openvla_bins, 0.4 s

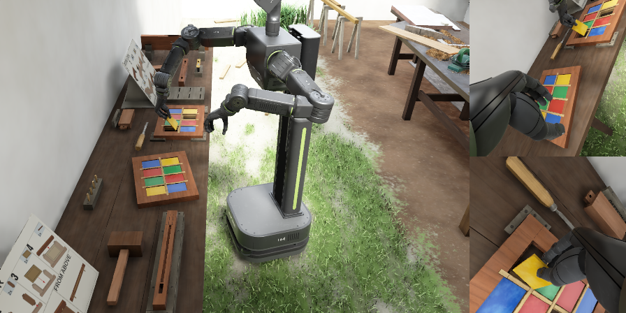R -333 -196 2053, 51 68 54, -86 40 31, 0, tips 13 32 104, 18 45 106, 3 45 104, -10 43 102, -23 42 92. L -66 -102 1609, -2 83 56, 87 29 -39, 39, tips 13 -14 105, 17 -65 106, 3 -65 105, -11 -66 102, -23 -68 92. Base. Camera 1076, 2 -83 -55

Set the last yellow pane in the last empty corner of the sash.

130 133 129 122 124 126 2 128 128 128 128 128 128 128 128 128 128 128 128 128 128 128 128 128 128 128 128 128 125 128 128 128 128 128 128 128 128 128 128 128 128 128 128 128 128 128 128
